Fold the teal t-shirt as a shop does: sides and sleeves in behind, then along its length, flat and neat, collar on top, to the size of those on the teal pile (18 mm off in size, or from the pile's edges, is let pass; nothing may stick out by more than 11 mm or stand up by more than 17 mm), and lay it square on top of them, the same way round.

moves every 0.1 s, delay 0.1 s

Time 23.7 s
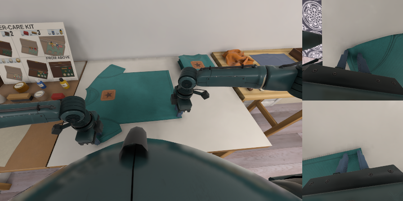C551 R533630336500600500509500400028e599552308 L445629303500600500491500600029e379553273 E494552

R500500500500500500495 L500501499500500500495
hold
hold
hold
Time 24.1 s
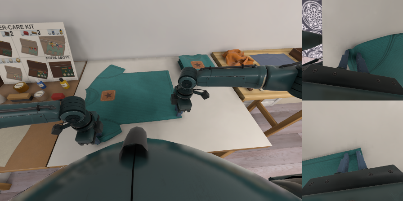C551 R533630336500600500509500400023e599552308 L445629303500600501491499600024e379553273 E494552

R500500500500500500495 L499501500499500500495
hold
hold
hold
R500501500500500500496 L500501500500500500495
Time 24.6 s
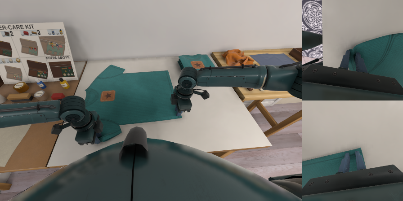C551 R533630336500600500509500400019e599552308 L445629303500600500491500600019e379553273 E494552

hold
R500500500
hold
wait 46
R500500500500500500495 L500501500500500500496
